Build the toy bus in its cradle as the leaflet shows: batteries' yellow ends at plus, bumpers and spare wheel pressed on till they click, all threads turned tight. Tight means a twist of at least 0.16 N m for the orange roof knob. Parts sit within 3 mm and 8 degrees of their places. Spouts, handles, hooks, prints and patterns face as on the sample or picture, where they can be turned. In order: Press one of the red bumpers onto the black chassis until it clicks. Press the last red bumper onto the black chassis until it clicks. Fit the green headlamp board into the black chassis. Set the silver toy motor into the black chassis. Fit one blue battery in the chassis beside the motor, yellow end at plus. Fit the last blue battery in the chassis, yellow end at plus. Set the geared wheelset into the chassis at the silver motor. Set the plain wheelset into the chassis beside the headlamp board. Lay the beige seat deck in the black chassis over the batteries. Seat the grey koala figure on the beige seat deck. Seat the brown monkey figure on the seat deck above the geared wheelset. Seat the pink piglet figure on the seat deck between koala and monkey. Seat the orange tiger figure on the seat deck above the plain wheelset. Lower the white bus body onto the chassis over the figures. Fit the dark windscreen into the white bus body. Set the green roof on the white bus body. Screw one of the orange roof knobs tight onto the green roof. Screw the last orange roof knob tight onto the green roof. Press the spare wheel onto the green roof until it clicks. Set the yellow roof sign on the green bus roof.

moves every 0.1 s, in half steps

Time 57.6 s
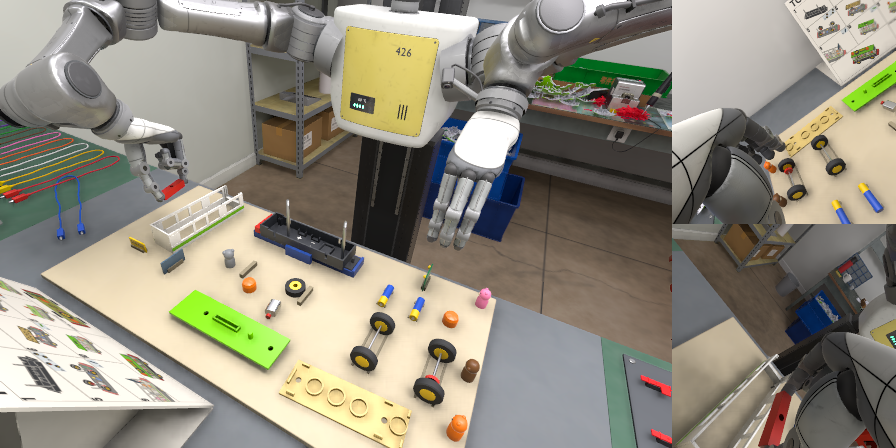C537 R426590398522597493533500594035t513515634i516583635m507548568r489547560e398522457 L547572359500600500546500589104t509510633i525388635m506387635r489387631e641491383

R615484481500508498500t501521497
R617488481500508498500t501521497
R615490481500508498500t501521497
R615490481500508498500t501521497e535496448
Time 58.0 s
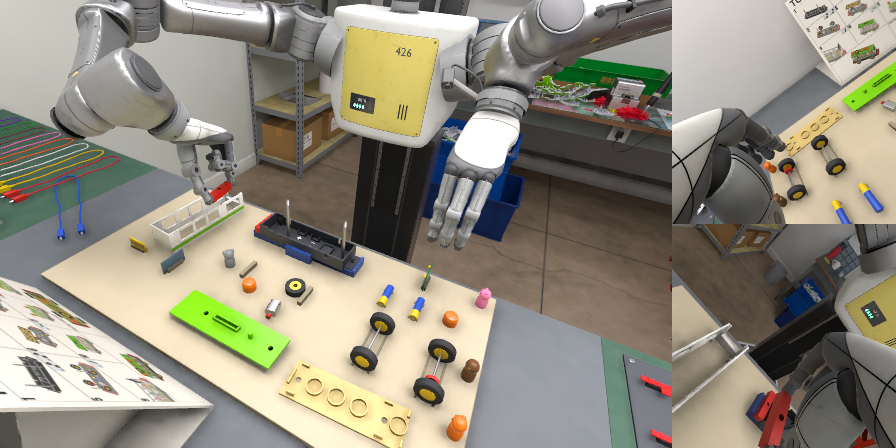C537 R454587393522597492539499592035t513515634i516583635m507548568r489547560e403522449 L547572359500600501546500589104t509510633i525388635m506387635r489387631e641491383

R615490481500508498500t501521497
R617488481498508498500t500521497
R615490481498508498500t500521497
R615490481500508498500t500521497
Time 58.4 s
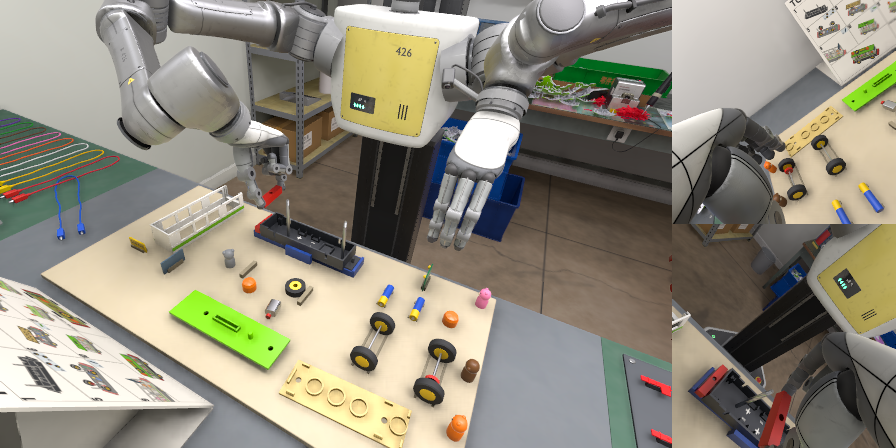C537 R478585388521597490544500590035t513515634i516583635m507548568r489547560e411520438 L548572359500600501546500589104t509510633i525388635m506387635r489387631e641491383

R615490481500508498500t500521497
R617490481498508498500t500521497
R615494481498508498500t500521497
R607516483498506498500t500521497e565508448
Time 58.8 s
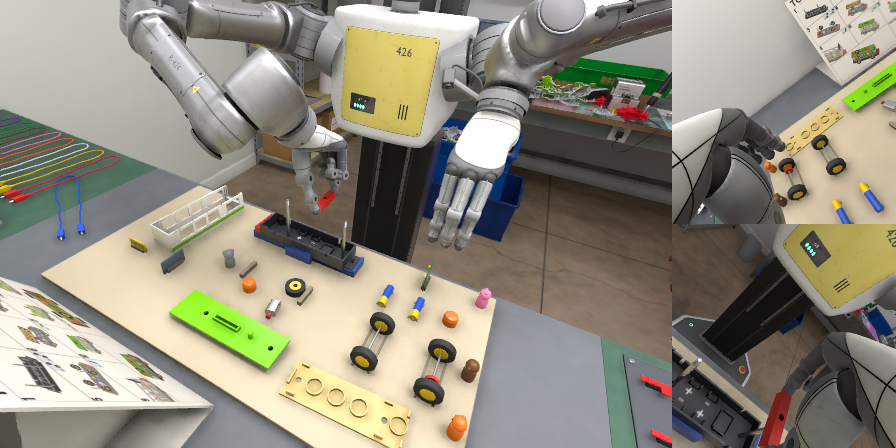C537 R503584384520597489549499587035t513514634i516583635m507548568r489547560e424520426 L548572359500600501546500589104t509510633i525388635m506387635r489387631e641491383

R593546484498506498500t500521497e563528450
R567572488t500521497
R536590496498504498500t500521497
R512584501t500521497
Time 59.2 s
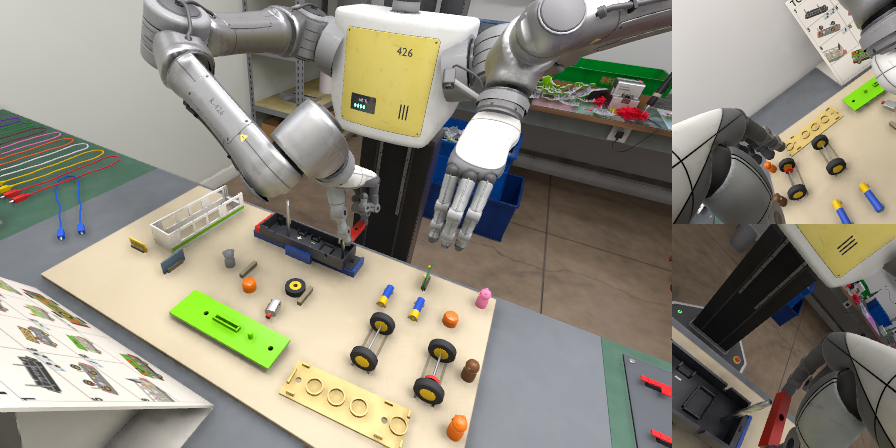C537 R515597381520597489552499586035t513514634i516583635m507548568r489547560e434528418 L548572359500600501546500589104t509510633i525388635m506387635r489387631e641491382

R502562502t500521497
R500536502t500521497
Rt500521497i503480497
Rt500521497
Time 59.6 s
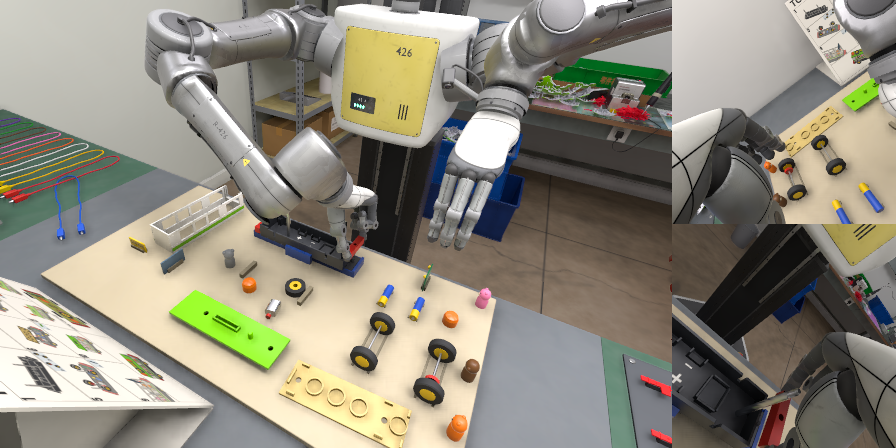C537 R516606381520597488552500585035t513515634i517583635m507548568r489547560e434534417 L548572359500600500546500589104t509510633i525388635m506387635r489387631e641491382

R498498502t499521496
Rt499521496
Rt499521497
Rt499521497i501480496
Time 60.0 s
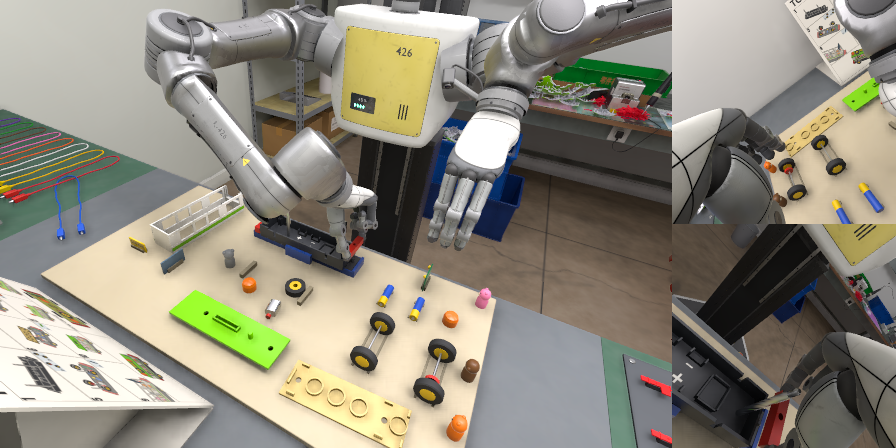C537 R516606381520597488552500585035t513515634i517583636m507548568r489547560e434534417 L548572359500600501546500589104t509510633i525388635m506387635r489387631e641491382

R498498504t499521497
Rt499521497
Rt500521497
Rt500521497
Rt500521497
Rt499521497
R500502502500500502500t499521497
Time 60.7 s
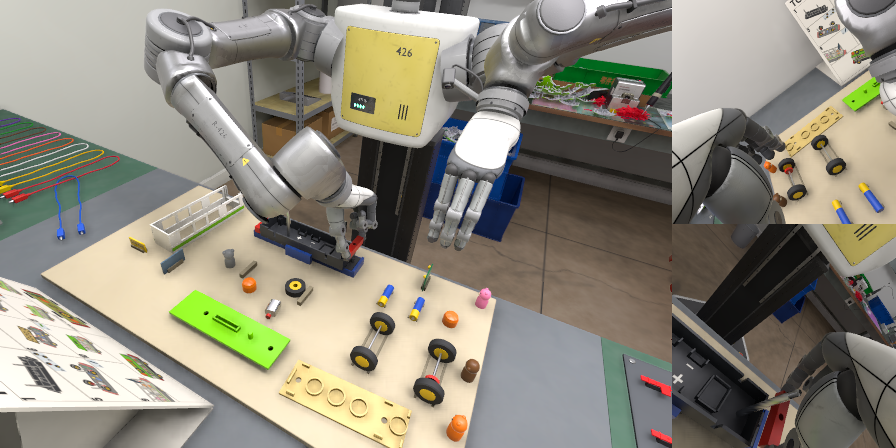C537 R515607381520597488552500585035t513515634i516583636m507548568r489547560e434534417 L548572359500600501546500589104t509510633i525388635m506387635r489387631e641491382

R500506502t499521497
R500512502t499521497
R498516502t499521497
R498518502t499521497
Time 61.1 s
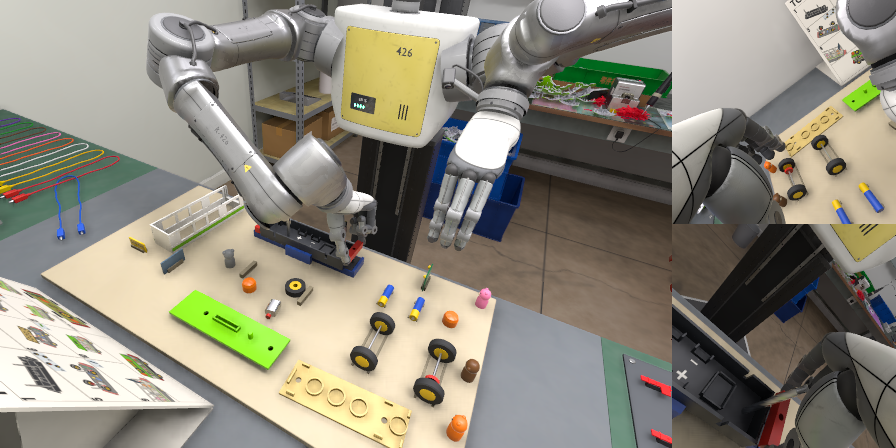C537 R515610381519597488552500585035t513515634i516583636m507548568r489547560e435535417 L548572359500600501546500589104t509510633i525388635m506387635r489387631e641491382

R498518504t499521497
R500514504t499521497
R500512502t499521497
R498510502t499521497
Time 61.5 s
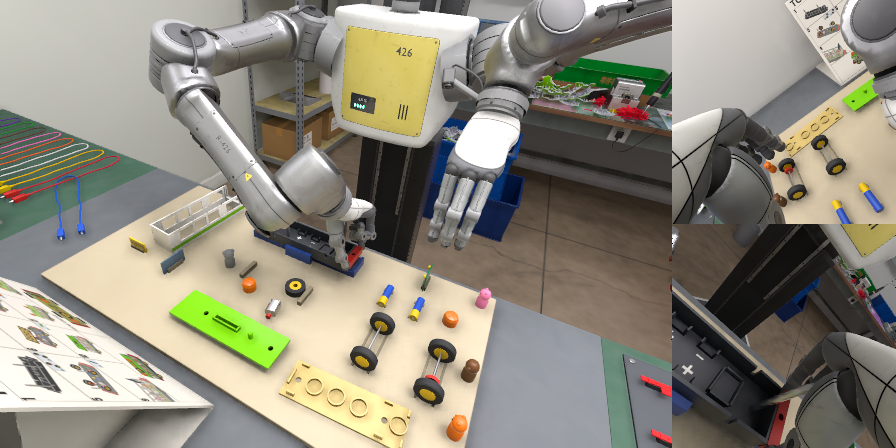C537 R516613381519597488552500585035t513515634i516583636m507548568r489547560e435538416 L548572359500600501546500589104t509510633i525388635m506387635r489387631e641491382

R498508502t499521497
Rt499521497
Rt499521497
Rt499521497
Rt499521497
Rt500516498i502485497
